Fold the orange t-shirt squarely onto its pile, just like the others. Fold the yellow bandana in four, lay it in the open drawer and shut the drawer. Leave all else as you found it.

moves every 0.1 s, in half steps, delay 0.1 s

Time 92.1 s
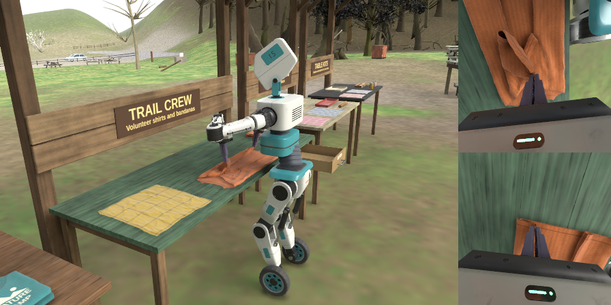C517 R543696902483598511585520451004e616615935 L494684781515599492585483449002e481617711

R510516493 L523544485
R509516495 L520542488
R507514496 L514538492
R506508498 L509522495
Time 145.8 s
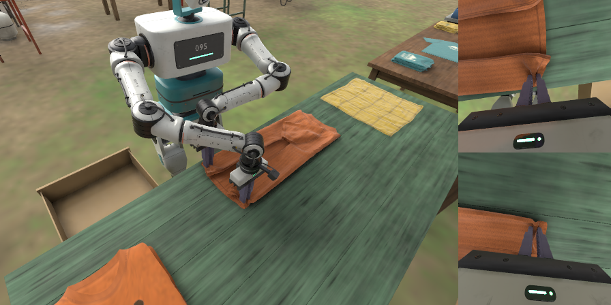C546 R523687372500600499425500434006e450607382 L488688414500600499425499434005e551608453

hold
R506508506 L506506506
hold
hold
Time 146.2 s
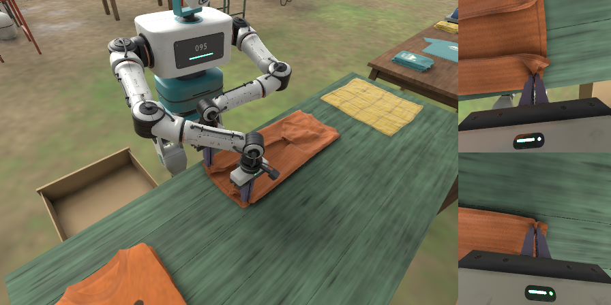C546 R524687373500600500425500434006e451607382 L488688414500600499425500434005e552608454

hold
hold
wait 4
R500496504 L504492502
R502482503 L506478501
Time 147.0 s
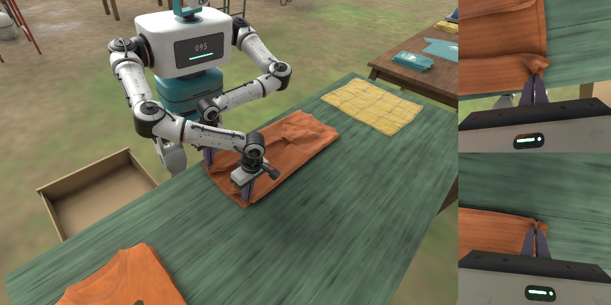C546 R524687373500600500425500434006e451607382 L489687414500600500425500434004e552608454

R503470501 L503468501500500500495
R503460501 L501460502
R501456502 L500456500
R501456502501498502500 L503458501
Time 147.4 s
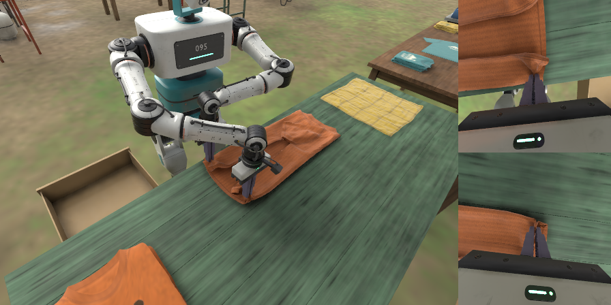C546 R525679374500600500425500434005e450603381 L489679415500600500425500434002e553604454

R501458502 L502458499
R501460502 L501460502
R500464500 L498464501
R502472499 L500470500502500499500
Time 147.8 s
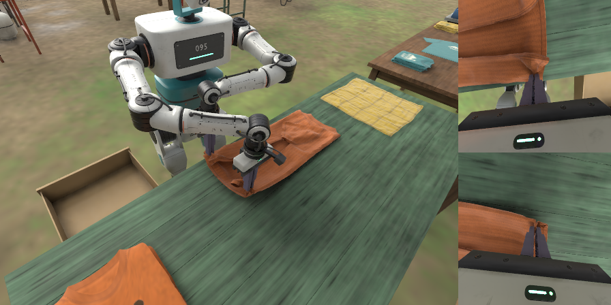C546 R525670374500600500425500433005e451599381 L490670415500600500425500434002e554599454

R500484500 L500484500
L500496500
hold
hold
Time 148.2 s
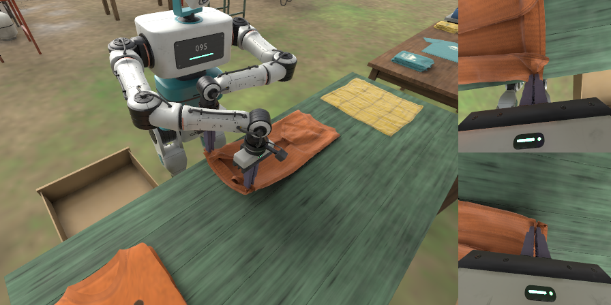C546 R525668374500600500425500433005e451598381 L490668415501600500425501434002e554598453

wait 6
R503484498 L502484499498500501500
R505468497499500498500e496478498 L502468496e508478505
R507458496500500496500 L504460495497500502500e507474503
R506456494500500496500 L502456496e509474503
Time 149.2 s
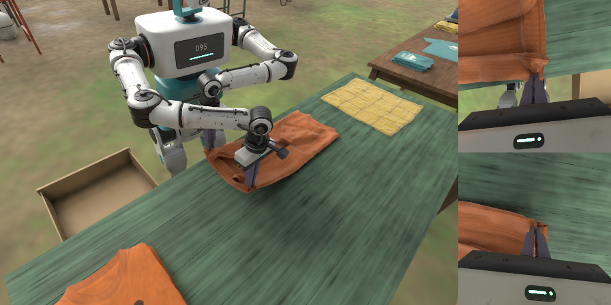C546 R526664373501600500425501433005e450594381 L490663414500600499425499434002e555595454

R506452494500500496500 L505452497497498502500
R507450496 L505450497497498502500
R508444495500500496500 L505446497496500500500
R508442497500500496500 L503444498496500500500
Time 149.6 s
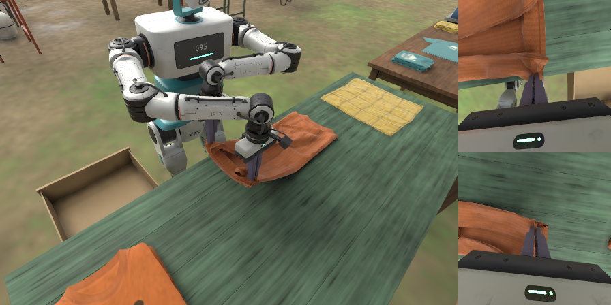C546 R528652372504600500426503433005e450590381 L491652413498600496425496433002e557589455

R507440496500500496500 L502442496497498502500
R508440497500498496500 L505440497497498502500
R508440497498498494500 L505440497496500500500
R506438498498500494500e495464503 L504440500494500502500
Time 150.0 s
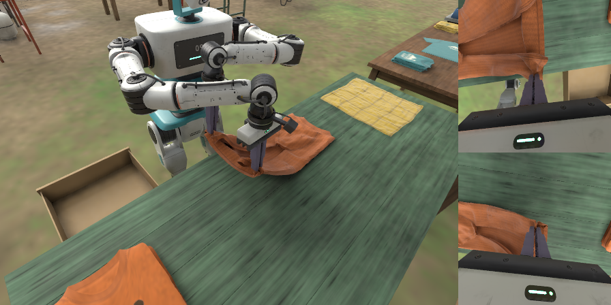C546 R529639371508600500426505433005e450584381 L492639413497600493426493433002e557583456

R506438498500500493500 L504440500494500502500
R507440500502500492500 L504440500494500502500
R508442502502500492500 L506440498494500502500
R507442500502500492500 L506442501495500503500
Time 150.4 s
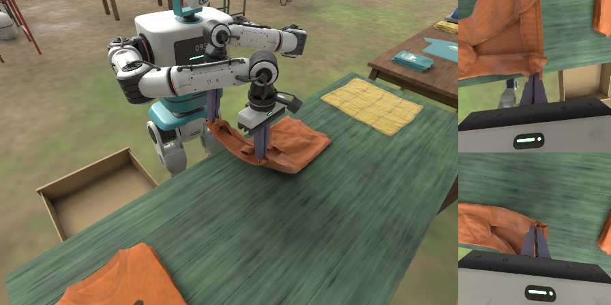C546 R531626371514599500427510433005e450577382 L493625413496599488426489434002e559576458

R507444503502500492500 L507444503495500503500
R507448503500500493500 L507448503494500502500
R507450503500500493500 L507452503494500502500e504468514
R507454503500500493500 L505454504496500500500e503456519
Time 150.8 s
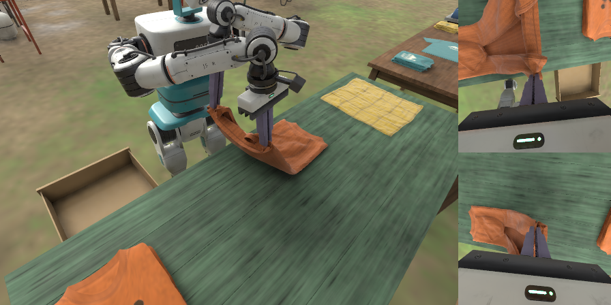C546 R532613372519598501427515433005e449573383 L495613413494598483426485434002e560570461

R506458501500500493500 L504458502496500500500e504458521
R504466502501500494500 L504466502497500502500e504470517
R501480502 L503480501
R501494502
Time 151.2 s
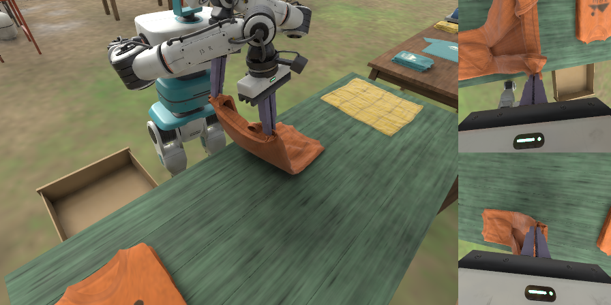C546 R533605372524597501428519433005e449570384 L496605414493598481426482435002e560564464

L500500500
hold
hold
hold
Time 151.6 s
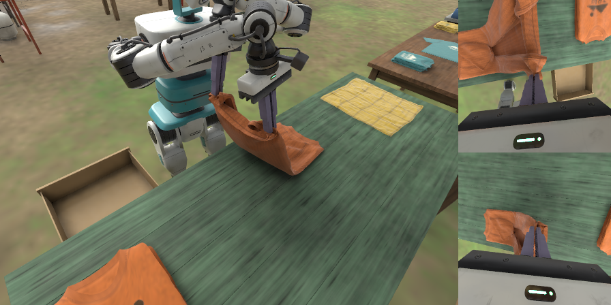C546 R533605373524597501428519433005e450570384 L496605414493598481426482435002e560564464

hold
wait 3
R511506510501500497500 L511504510498500501500
R522510519 L523510521497498502500
R532514527501500494500 L529514526497498502500
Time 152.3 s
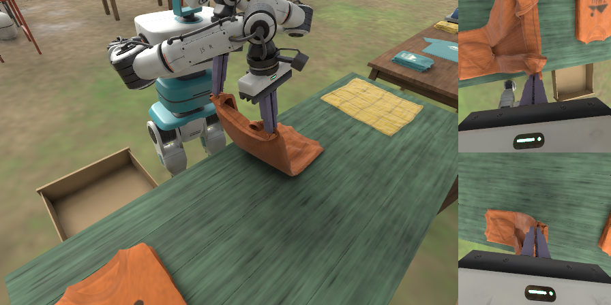C546 R535606375525597502428520433005e451570384 L498606416493598479427481435002e564565467

R533516529501500494500 L531516530497500502500
R533518529501500494500e513504506 L532518532497500502500
R536520534503500493500 L536522534498500504500
R538522537503500493500 L539524534498500504500
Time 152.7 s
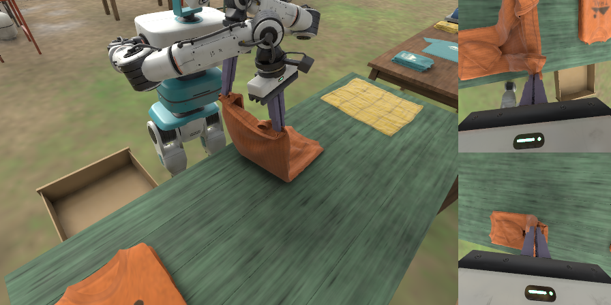C546 R543610382529596503429524433005e454572385 L505610423491597476427477435002e573570474

R539526534503500493500 L539526534
R539528534503498493500 L539526534498500501500
R538528533503498493500 L537528535498500504500
R536528534505500492500 L537528535498500504500
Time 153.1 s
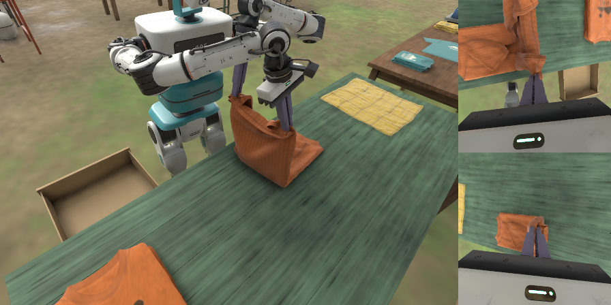C546 R552616389533594505431528433005e458577387 L514616431489596474428474436002e582577485

R536528534505500492500 L535528532499500503500
R533528529503500493500 L533530529499500503500
R529528526501500494500 L532528527
R526526526501500494500e509512503 L528524525498500501500
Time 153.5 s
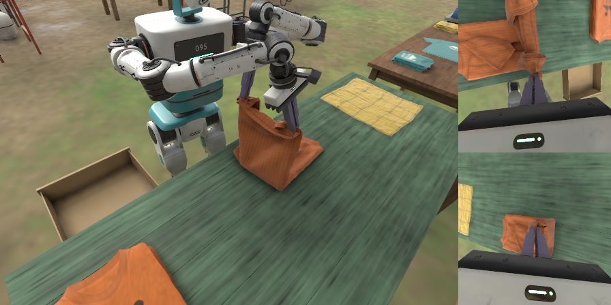C546 R559622396538592508432533434005e461581388 L522622437486595473428472436002e588583497

R523520521501500494500e508504505 L522520519498500501500
R512512511502500496500e506506501 L512512511
R504504502
hold
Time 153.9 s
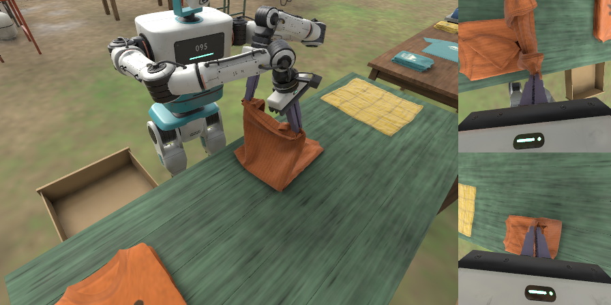C546 R562625399540591509433536434005e462582388 L525625440486595472429471436002e590586502

hold
L500500500
hold
R498500497 L499500498
B500500501
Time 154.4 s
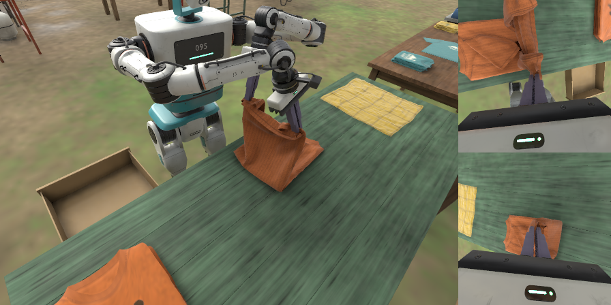C546 R562625399540591509433536434005e462582388 L525625440486595472429471436002e590586502

R499500498 L499500498498502501500 B500500503
R497500499 L499500498 B500500505
R496500498500502500500 L499500498 B500500506
R494500494 L498500497 B500500506
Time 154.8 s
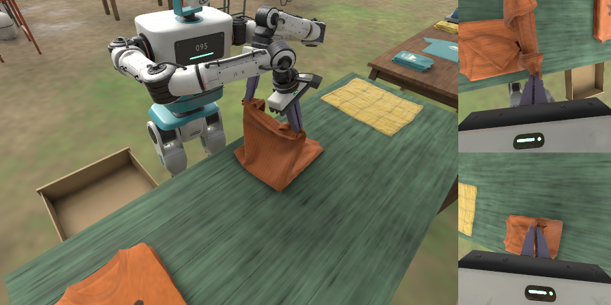C546 R563625400540591509434536434005e463583388 L525625440486595472429470436002e590586504

R492500491500502500500 L494500494500502500500 B500500507
R491498489500502500500 L493500493500504500500 B500500508
R491498489500504500500 L496500493 B500500510
R491500489 L496500493500502500500 B500500511
